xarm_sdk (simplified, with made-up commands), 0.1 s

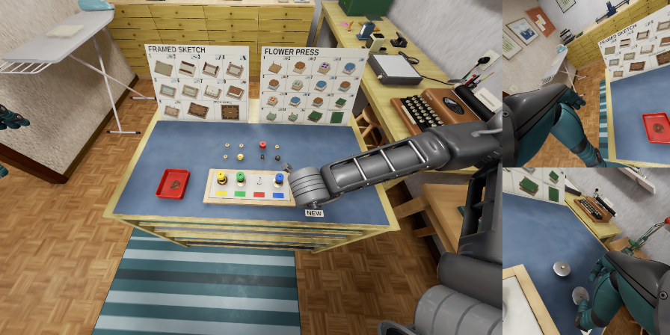R 332 -309 904, 0 0 -100, 0 -100 0, 22, tips 17 21 106, 17 72 107, 6 44 74, -10 41 66. L 560 272 1213, 0 0 -100, -100 0 0, 96, tips 15 12 123, 21 -106 124, 4 -106 125, -13 -107 122. Base. Head -24 58. Camera 223 -28 1431, 49 -22 -85, -41 -91 0
right.set_servo_cartesian([332.0, -309.1, 904.2, 179.9, -0.2, -0.1])
right.set_gripper_position(193)
right.move_thumb(16.7, 21.0, 106.2)
right.move_index(16.9, 72.2, 107.4)
right.move_middle(6.4, 43.6, 74.2)
right.move_ring(-9.8, 40.5, 65.9)
left.set_servo_cartesian([560.3, 271.9, 1212.6, 180.0, -0.1, -90.0])
left.set_gripper_position(850)
left.move_thumb(15.1, 12.0, 123.1)
left.move_index(21.1, -105.7, 124.2)
left.move_middle(4.0, -106.2, 125.3)
left.move_ring(-12.5, -106.9, 121.5)
base.move(0.0, 0.0, 0.0)
head.move(-24.1, 57.9)

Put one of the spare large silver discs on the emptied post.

right.set_servo_cartesian([331.2, -310.9, 899.2, 180.0, -0.2, -2.3])
right.move_thumb(16.7, 21.1, 106.2)
right.move_index(16.9, 72.2, 107.3)
right.move_middle(6.4, 43.5, 73.7)
right.move_ring(-9.8, 40.1, 65.4)
left.set_servo_cartesian([560.4, 271.9, 1212.6, 180.0, -0.1, -90.0])
base.move(-0.1, 0.0, 0.0)
